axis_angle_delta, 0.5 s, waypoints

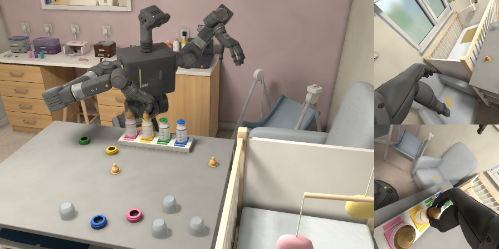R 364 -134 151, 0 0 -100, 20 98 0, 28, tips 15 24 124, 24 67 126, 6 67 125, -10 42 56, -22 41 51. L 401 288 346, 17 4 -98, -96 -20 -17, 96, tips 15 12 123, 21 -106 124, 4 -106 125, -13 -107 122, -28 -104 102. Base. Camera 1711 -570 848, -79 38 -47, 44 90 -2

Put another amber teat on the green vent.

right position: 2.4 -0.8 2.1; rotation: 0.09 -0.03 -1.00 0.2; gripper: 5.0; thumb: 0.0 -0.9 0.0; index: 0.0 1.2 0.0; middle: 0.0 1.3 0.0; ring: 0.0 -0.2 0.8; little: 0.1 -0.2 0.6
left position: 0.0 0.0 0.0
base: 0.0 0.0 0.0
